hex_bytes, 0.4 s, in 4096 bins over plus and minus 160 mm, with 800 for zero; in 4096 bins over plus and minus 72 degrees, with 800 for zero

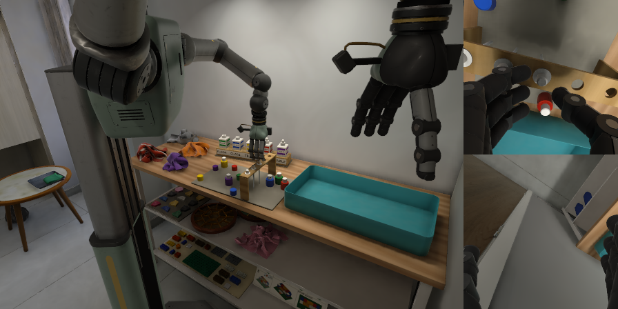R 227 159 370, 0 100 0, 0 0 100, 126, tips 0 -75 145, 23 74 147, 0 74 147, -23 74 147. L 99 503 1104, 1 100 0, 40 0 91, 22, tips 0 21 145, 23 -19 147, 0 -19 147, -23 -19 146. Base. Camera 670, -2 41 91, 100 5 0

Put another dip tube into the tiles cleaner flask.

80080080080080080000080080080080080080080080080080080080081E81B8C980280F800D2D800800800800800800800800800800800800800800800
